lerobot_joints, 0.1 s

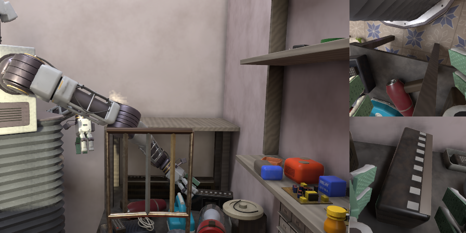R joints 62 25 -99 51 23 -70 -65, 742 -383 502, 44 -67 -60, -84 -55 0, 94. L joints 37 22 -59 119 58 -99 59, 361 -56 680, -11 -29 -95, 28 91 -31, 112. Torso joints 144. Camera -339 -1264 1016, 72 68 -12, 69 -72 2
{"right_j1.pos": 62.0, "right_j2.pos": 24.7, "right_j3.pos": -99.0, "right_j4.pos": 51.2, "right_j5.pos": 23.2, "right_j6.pos": -69.8, "right_j7.pos": -64.6, "right_grip.pos": 84, "left_j1.pos": 36.6, "left_j2.pos": 22.1, "left_j3.pos": -58.8, "left_j4.pos": 119.3, "left_j5.pos": 57.7, "left_j6.pos": -99.4, "left_j7.pos": 59.0, "left_grip.pos": 100, "t1.pos": 144.5}

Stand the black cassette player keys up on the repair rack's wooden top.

{"right_j1.pos": 60.4, "right_j2.pos": 22.2, "right_j3.pos": -99.0, "right_j4.pos": 45.9, "right_j5.pos": 22.6, "right_j6.pos": -66.6, "right_j7.pos": -64.4, "right_grip.pos": 84, "left_j1.pos": 36.5, "left_j2.pos": 22.1, "left_j3.pos": -58.8, "left_j4.pos": 119.3, "left_j5.pos": 57.7, "left_j6.pos": -99.3, "left_j7.pos": 59.0, "left_grip.pos": 100, "t1.pos": 144.5}
